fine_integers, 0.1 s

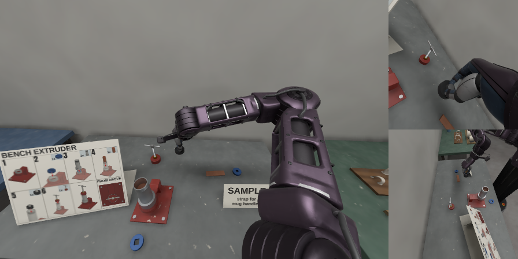R 459 -221 253, 0 0 -100, 96 -27 0, 4, tips 13 29 104, 13 52 105, 5 38 53, -9 36 47, -18 35 43. Base. Camera 122 -54 615, 65 -47 -59, -58 -81 0
45942,-22108,25330,25052,18952,60,372,1304,2851,10442,1340,5159,10480,541,3806,5280,-878,3591,4700,-1821,3503,4298,0,0,0

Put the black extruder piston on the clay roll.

45030,-16796,26079,24798,19272,-17,0,1400,3867,10121,1493,4168,10146,539,3808,5273,-846,3570,4739,-1778,3463,4369,5,3,-6
